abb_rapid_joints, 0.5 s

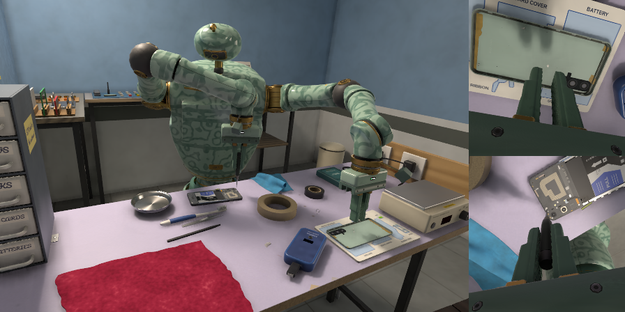R joints 137 0 -109 94 -88 85 -119, 474 59 99, 1 -1 -100, 0 -100 1, 11. L joints 126 36 -124 61 -94 86 17, 695 342 53, 8 1 -100, 39 -92 2, 12. Torso joints 139. Base. Camera 1282 -34 419, -94 9 -34, 8 100 5
T_ROB_R: MoveAbsJ [136.8,-0.3,-109.0,94.1,-88.0,85.1,-119.1], vmax, fine, tool0;
T_ROB_R: g_MoveTo 11.1;
T_ROB_L: MoveAbsJ [126.2,35.5,-123.5,60.9,-93.7,86.4,17.2], vmax, fine, tool0;
T_ROB_L: g_MoveTo 12.1;
Set_torso [138.6];
Set_base [0.0,0.0,0.0];

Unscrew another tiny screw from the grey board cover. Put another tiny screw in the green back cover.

T_ROB_R: MoveAbsJ [137.5,-0.9,-110.3,93.7,-86.2,83.4,-55.7], vmax, fine, tool0;
T_ROB_R: g_MoveTo 0.0;
T_ROB_L: MoveAbsJ [125.9,35.5,-123.5,60.7,-93.6,86.2,17.2], vmax, fine, tool0;
Set_torso [139.6];
Set_base [0.0,-0.2,0.0];
